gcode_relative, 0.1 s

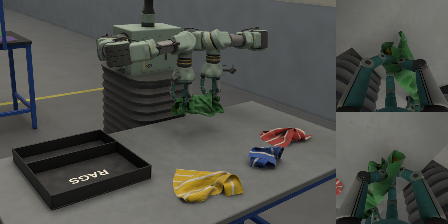R 404 -76 151, 0 1 -100, -100 0 0, 0, tips 0 -12 145, 8 2 143, -2 2 144. L 399 78 149, -1 0 -100, 100 0 -1, 2, tips 0 12 144, 11 2 143, 1 -5 142. Base. Camera 1580 -1029 655, -75 56 -34, 59 81 4

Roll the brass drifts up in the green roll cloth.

T1 G91 G1 X3.0 Y0.0 Z-2.5 A0.0 B0.0 C0.0 S20.1
T2 G91 G1 X3.1 Y0.0 Z-2.5 A0.0 B0.0 C0.0 S16.0
